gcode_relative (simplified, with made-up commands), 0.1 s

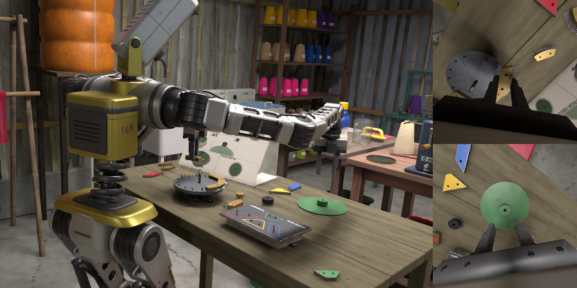R 517 -481 132, 0 0 -100, 44 -90 0, 42. L 404 -8 129, 0 0 -100, 98 17 0, 25. Base. Camera -916 -807 534, 86 46 -22, 48 -87 6

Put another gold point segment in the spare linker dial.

T2 G91 G1 X1.7 Y-8.3 Z-8.2 A0.2 B0.1 C3.8 S0.3
